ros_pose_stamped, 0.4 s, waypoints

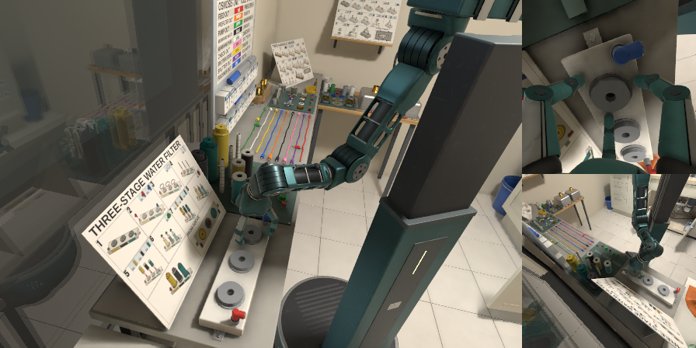R 51 433 41, 0 0 -100, -98 -19 0, 84, tips 0 -50 153, 43 25 152, -44 26 152. Base. Camera -564 664 697, 77 -30 -56, -31 -95 9
pose: {position: {x: 0.0514, y: 0.4333, z: 0.0414}, orientation: {x: 0.772, y: -0.635, z: 0.000, w: 0.001}}
gripper: {position: 0.0838}
thumb: {thumb_x: 0.0000, thumb_y: -0.0495, thumb_z: 0.1526}
index: {index_x: 0.0432, index_y: 0.0249, index_z: 0.1524}
middle: {middle_x: -0.0444, middle_y: 0.0256, middle_z: 0.1524}
base: {forward: 0.0000, left: 0.0000, turn_left: 0.000}

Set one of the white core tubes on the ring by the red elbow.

pose: {position: {x: 0.0513, y: 0.4333, z: 0.0558}, orientation: {x: 0.772, y: -0.635, z: 0.000, w: 0.001}}
gripper: {position: 0.0715}
thumb: {thumb_x: 0.0000, thumb_y: -0.0411, thumb_z: 0.1526}
index: {index_x: 0.0357, index_y: 0.0204, index_z: 0.1524}
middle: {middle_x: -0.0367, middle_y: 0.0210, middle_z: 0.1524}
base: {forward: 0.0003, left: 0.0000, turn_left: 0.000}
